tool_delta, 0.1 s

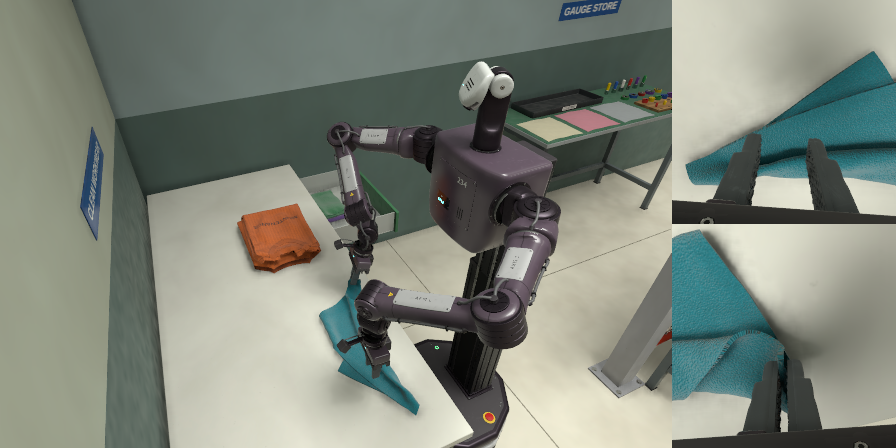R 31 1044 1062, -24 97 -10, -19 6 98, 5. L 72 1011 685, 0 100 1, -32 -1 95, 33. Base. Camera 1921, -2 60 80, 100 3 0

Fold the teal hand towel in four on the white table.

R500500500500500500499 L510515504500500483500 B500500500
